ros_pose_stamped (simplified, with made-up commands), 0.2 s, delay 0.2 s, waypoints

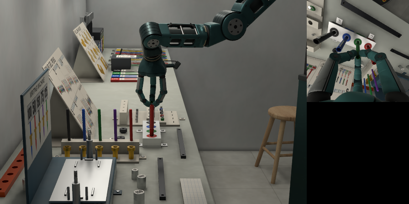R 231 469 136, 0 1 -100, -84 54 0, 8, tips 0 -12 153, 11 6 152, -11 6 152. Base. Camera -1228 1226 564, 86 -45 -25, -46 -89 1
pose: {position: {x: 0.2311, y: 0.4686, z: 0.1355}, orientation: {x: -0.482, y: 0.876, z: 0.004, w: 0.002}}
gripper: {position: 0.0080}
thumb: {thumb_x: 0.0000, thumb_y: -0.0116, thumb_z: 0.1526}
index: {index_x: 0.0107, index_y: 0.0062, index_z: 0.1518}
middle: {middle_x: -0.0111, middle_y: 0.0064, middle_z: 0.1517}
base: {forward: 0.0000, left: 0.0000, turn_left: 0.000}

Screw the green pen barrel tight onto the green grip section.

pose: {position: {x: 0.2304, y: 0.4687, z: 0.1359}, orientation: {x: -0.455, y: 0.891, z: 0.004, w: 0.000}}
gripper: {position: 0.0139}
thumb: {thumb_x: 0.0000, thumb_y: -0.0151, thumb_z: 0.1519}
index: {index_x: 0.0140, index_y: 0.0079, index_z: 0.1517}
middle: {middle_x: -0.0135, middle_y: 0.0076, middle_z: 0.1521}
base: {forward: 0.0002, left: 0.0000, turn_left: 0.000}
